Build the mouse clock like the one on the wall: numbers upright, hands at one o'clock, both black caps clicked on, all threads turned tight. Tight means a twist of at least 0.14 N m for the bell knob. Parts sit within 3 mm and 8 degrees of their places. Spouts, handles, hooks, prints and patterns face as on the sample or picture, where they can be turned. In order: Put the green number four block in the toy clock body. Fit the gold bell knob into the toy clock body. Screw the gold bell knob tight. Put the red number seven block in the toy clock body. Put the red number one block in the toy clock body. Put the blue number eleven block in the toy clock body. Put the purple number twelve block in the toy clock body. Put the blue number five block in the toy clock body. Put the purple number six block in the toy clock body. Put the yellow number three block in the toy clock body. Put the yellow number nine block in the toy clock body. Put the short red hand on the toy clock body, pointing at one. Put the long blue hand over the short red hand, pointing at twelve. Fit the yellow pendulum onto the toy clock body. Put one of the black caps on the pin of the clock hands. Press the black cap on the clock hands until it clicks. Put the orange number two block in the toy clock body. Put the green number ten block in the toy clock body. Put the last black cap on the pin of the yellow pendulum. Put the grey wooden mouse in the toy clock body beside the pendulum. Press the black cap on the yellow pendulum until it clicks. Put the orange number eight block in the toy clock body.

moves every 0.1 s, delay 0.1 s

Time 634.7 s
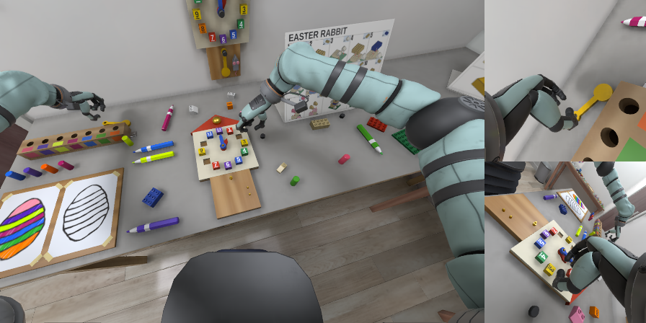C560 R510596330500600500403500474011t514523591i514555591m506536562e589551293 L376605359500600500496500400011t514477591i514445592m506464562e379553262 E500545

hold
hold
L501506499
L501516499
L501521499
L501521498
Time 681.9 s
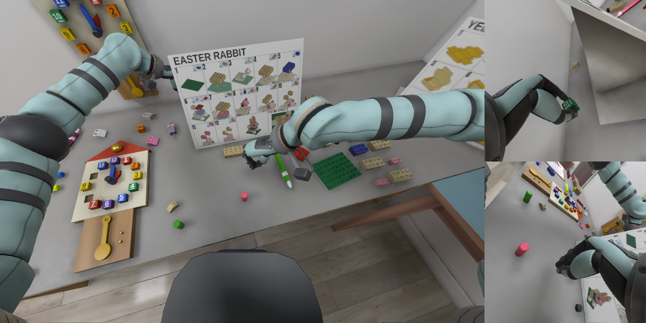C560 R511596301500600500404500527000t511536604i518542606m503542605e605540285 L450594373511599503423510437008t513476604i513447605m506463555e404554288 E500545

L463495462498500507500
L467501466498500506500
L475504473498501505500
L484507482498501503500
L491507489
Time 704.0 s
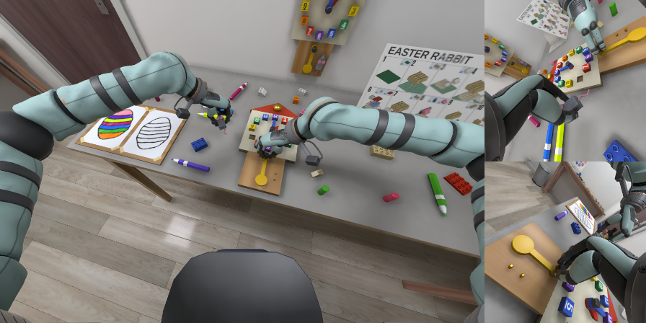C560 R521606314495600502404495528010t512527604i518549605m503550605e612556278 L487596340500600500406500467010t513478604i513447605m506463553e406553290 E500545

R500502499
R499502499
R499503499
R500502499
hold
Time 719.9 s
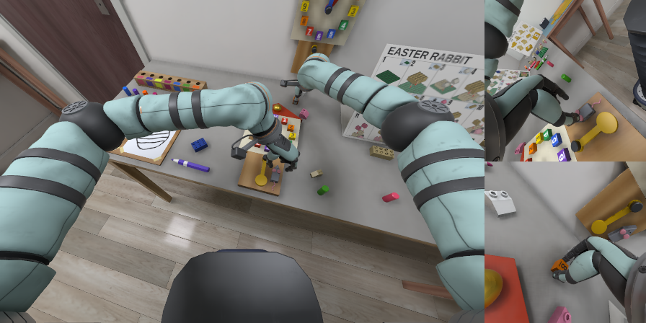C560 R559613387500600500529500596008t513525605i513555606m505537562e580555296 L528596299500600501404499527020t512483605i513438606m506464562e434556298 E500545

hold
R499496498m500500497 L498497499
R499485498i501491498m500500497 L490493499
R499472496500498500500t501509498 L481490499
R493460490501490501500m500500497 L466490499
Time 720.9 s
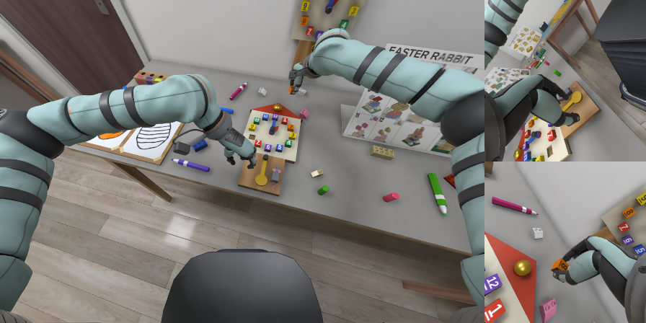C560 R545592372497600507480492598008t513526604i514555606m505537554e599545289 L496592299501600500404501527020t512483605i513438606m506464562e404554288 E500545

R463498459505466500500m500501498 L453503499
R464500459505466500500 L462505500
R463500459505466499500 L474506500
R463501459505466499500 L485507499
R463507459506467498500 L494504499
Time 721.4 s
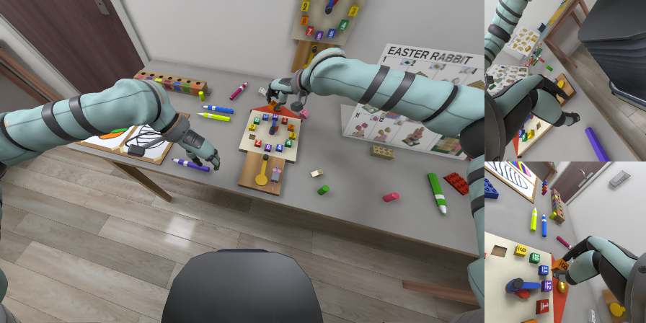C560 R525592351493599515426485565008t513526604i514555606m505538552e605548285 L478595300500600500404501527020t512483605i513438606m506464562e391553278 E500545

R464513461506469498500
R472522469505474498500
R482528479504479498500
R491525489502488499500e493515502
R498518496
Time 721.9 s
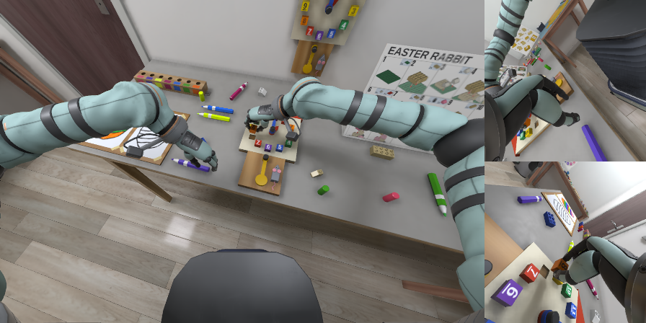C560 R512604337489597520405484527008t513526604i514555606m505538552e601556286 L478596300500600499404500527020t512483605i513438606m506464562e391553278 E500545

R500509498
hold
R500499499
Rt502510497i500490497
hold
hold
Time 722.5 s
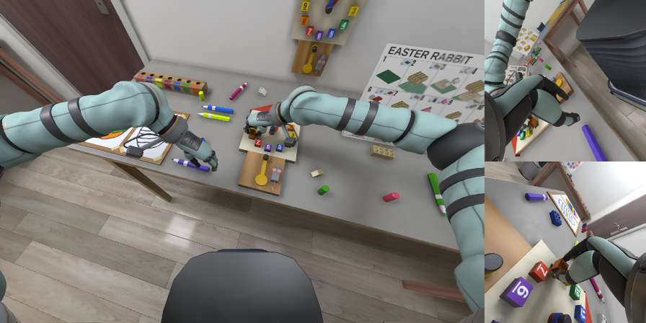C560 R512607337489597520405484527008t513526604i513555605m505538552e601557286 L478596300500600500404500527020t512483605i513438606m506464562e391553278 E500545

hold
hold
R501498500 L501499499
hold
hold
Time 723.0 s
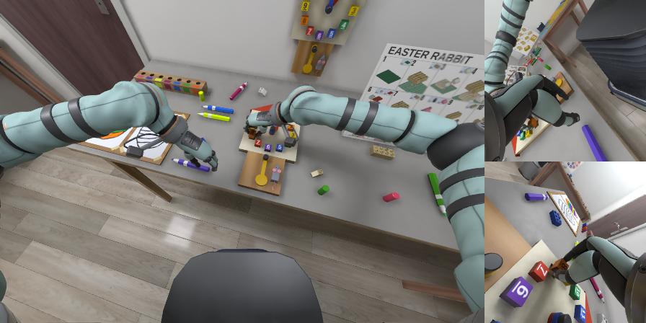C560 R512607338489597519405484527008t514526604i512555605m505538552e601557286 L478596300500600500404500527020t512483605i513438606m506464562e391553278 E500545

hold
R500499498501498500500
R501499499502495500500t500509497
R501499499502495500500
R501501498501497500500
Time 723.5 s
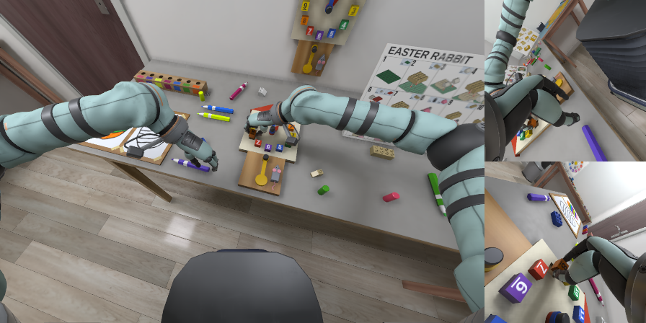C560 R512607338488597521404483521008t514526604i513555605m505538552e601558286 L478596300500600500404500527020t512483605i513438606m506464562e391553278 E500545

R500503498
R500503499
R501501498
R501500497
R501499497498500499500
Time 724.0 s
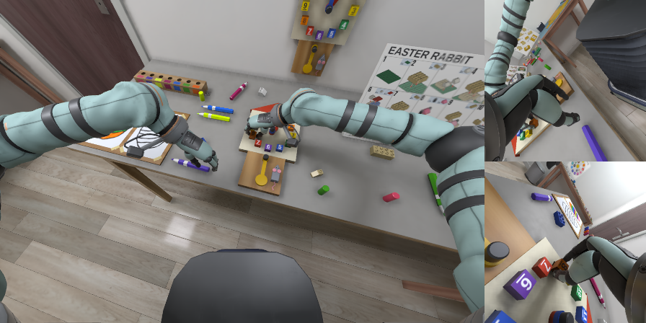C560 R513609337488597521404483521008t514526604i513555605m505538552e602559285 L478596300500600500404500527020t512483605i513438606m506464562e391553278 E500545

R500499499495500497500
R499500501493500495500
R499501501491500495500
R499501502491500495500
R499501502491500495500
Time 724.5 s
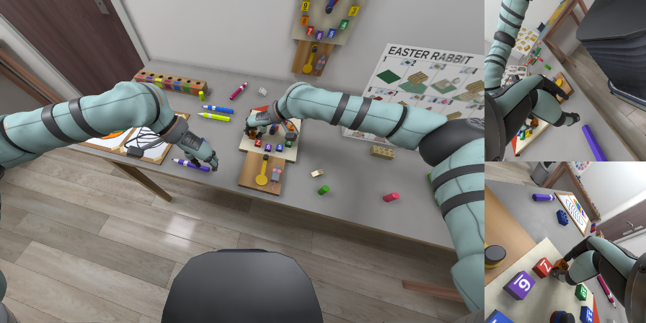C560 R513610338495600507403494522008t514526604i512555605m505538552e596557289 L478596300500600500404500527020t512483605i513438606m506464562e391553278 E500545

R499500501494500496500t499509498i502490497
hold
hold
R501499499500500500500
hold
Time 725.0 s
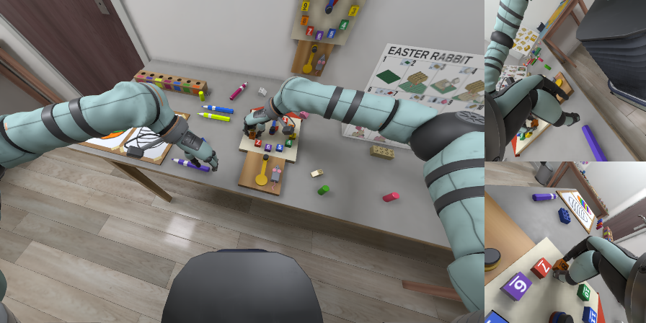C560 R512610338499600501403499522008t513526604i513555605m505538552e594556291 L478596300500600500404500527020t512483605i513438606m506464562e391554278 E500545

R500499500
hold
hold
Rt500504499i501495499
R500498499t500501500i500500501
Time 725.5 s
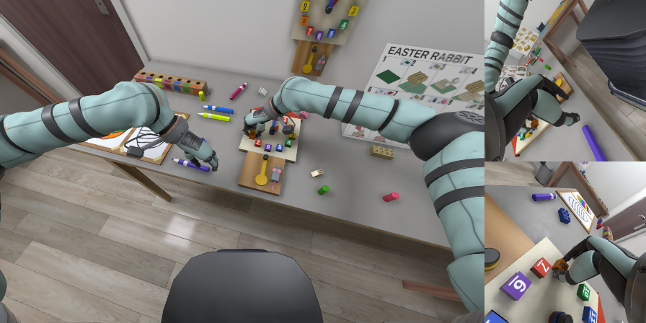C560 R512610338499600501403499522008t514526604i513555605m505538552e594556291 L478596300500600500404500527020t512483605i513438606m506464562e391554278 E500545

Rt500499500i500501500
Rt500498500i500501500
Rt500498500i500502499
Rt500497500i500503500
Rt500494500i500504500m500499504
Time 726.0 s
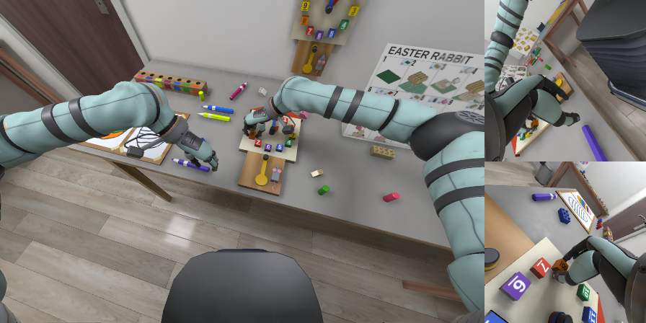C560 R512610338499600501403498522012t514523605i513558605m505538552e594556291 L478596300500600500404500527020t512483605i513438606m506464562e391553278 E500545

Ri500502500m500498506
Rt499497500m500499507
R501495499m500500505 Lt501504500i500497500
R501488499m500501504 Lt501509500i500491500
R499478499t500496500i500504500 Lt500511500i500490500
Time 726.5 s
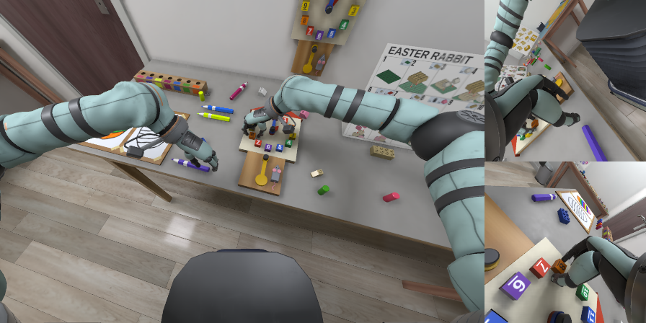C560 R512608338499600502403498522017t513518605i513560605m505536561e594555291 L478596300500600500404500527025t513487605i513435606m506464562e391553278 E500545

R495468499t500491500i500510500
R489462498t500488500i500512500
R479462498499500499500m500500501
R470466499 Li500499500
R464473499e468483512
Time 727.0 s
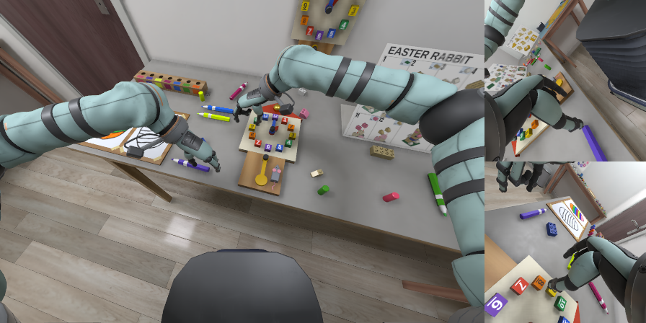C560 R503590338500600501402500522036t513506605i513572605m505537562e588544295 L478596300500600500404500527037t512495605i513428606m506464562e391553278 E500545

R464480499
R469484499500500500500
R477488499
R485491499
R491494499
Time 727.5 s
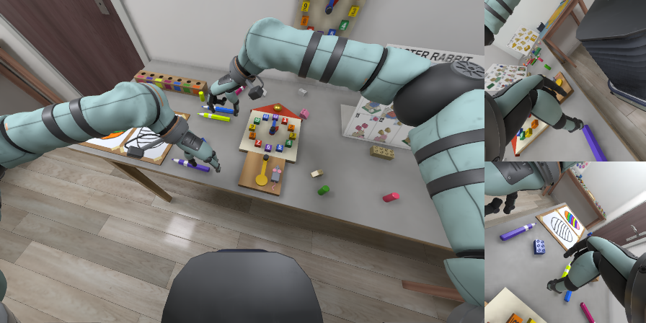C560 R489583338500600500402500522036t513506605i513573605m505537563e575539298 L478596300500600500404500527037t512495605i513427606m506464562e391554278 E500545

hold
hold
hold
hold
hold
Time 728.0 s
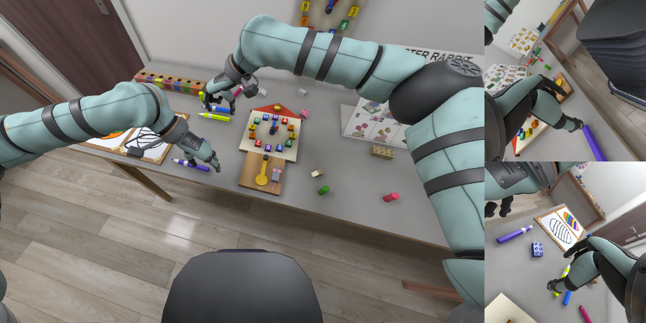C560 R487582338500600500402500522036t513506605i513573605m505537563e574539298 L478596300500600500404500527037t512495605i513427606m506464562e391554278 E500545

hold
hold
hold
hold
hold
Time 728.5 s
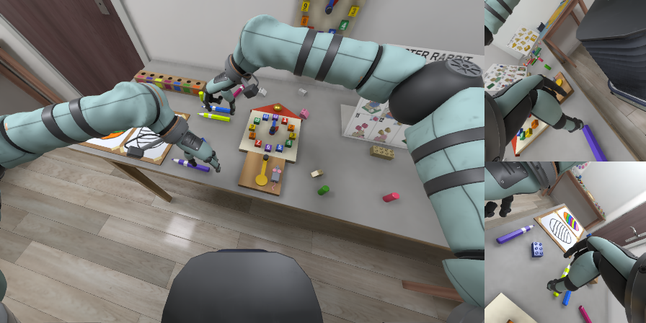C560 R487582338500600500402500522036t513506605i513573605m505537563e574539298 L478596300500600500404500527037t512495605i513427606m506464562e391554278 E500545

done
